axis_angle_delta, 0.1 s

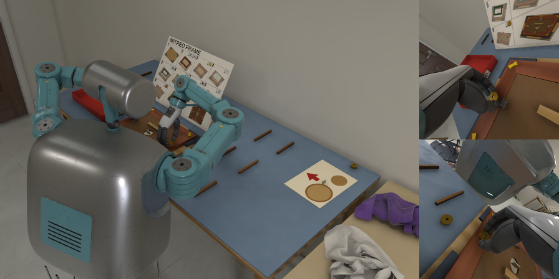R 470 10 53, -1 1 -100, -95 30 1, 23, tips 16 28 124, 24 66 125, 7 65 125. L 564 254 52, 0 0 -100, -74 -67 0, 23, tips 14 -27 125, 24 -65 125, 6 -65 125. Base. Camera -614 -684 973, 73 35 -58, 44 -90 0

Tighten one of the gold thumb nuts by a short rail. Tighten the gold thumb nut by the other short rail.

right position: 0.0 0.0 -0.3; rotation: -0.04 -0.02 1.00 17.0; gripper: 2.1; thumb: -0.1 -0.1 0.0; index: 0.0 -0.3 0.0; middle: 0.0 -0.3 0.0
left position: 0.0 0.0 -0.3; rotation: 0.02 0.02 1.00 17.3; gripper: 1.8; thumb: 0.1 -0.3 0.0; index: 0.0 0.2 0.0; middle: 0.0 0.3 0.0
base: 0.0 0.0 0.0
